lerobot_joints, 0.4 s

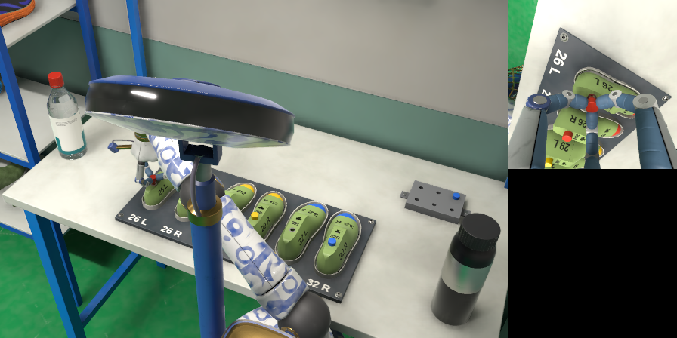R joints -80 52 -43 43 32 93 52, 315 537 89, -1 -1 -100, 100 -1 -1, 14, tips 0 -16 132, 13 7 132, -13 7 133. Torso joints 506. Base. Camera -655 -212 1156, 69 32 -65, 42 -91 1
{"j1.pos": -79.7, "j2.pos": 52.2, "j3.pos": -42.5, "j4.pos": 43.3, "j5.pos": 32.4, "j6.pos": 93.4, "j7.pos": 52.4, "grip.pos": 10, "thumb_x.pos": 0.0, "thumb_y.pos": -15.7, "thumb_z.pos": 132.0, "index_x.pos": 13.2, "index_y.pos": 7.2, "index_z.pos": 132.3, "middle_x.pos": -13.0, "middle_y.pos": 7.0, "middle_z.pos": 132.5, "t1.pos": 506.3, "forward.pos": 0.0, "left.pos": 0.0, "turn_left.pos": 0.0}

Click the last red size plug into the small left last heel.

{"j1.pos": -80.4, "j2.pos": 52.1, "j3.pos": -42.4, "j4.pos": 46.2, "j5.pos": 32.2, "j6.pos": 90.9, "j7.pos": 51.7, "grip.pos": 0, "thumb_x.pos": 0.0, "thumb_y.pos": -11.5, "thumb_z.pos": 129.7, "index_x.pos": 8.1, "index_y.pos": 4.1, "index_z.pos": 129.6, "middle_x.pos": -7.6, "middle_y.pos": 3.0, "middle_z.pos": 129.1, "t1.pos": 506.3, "forward.pos": 0.0, "left.pos": 0.0, "turn_left.pos": 0.0}
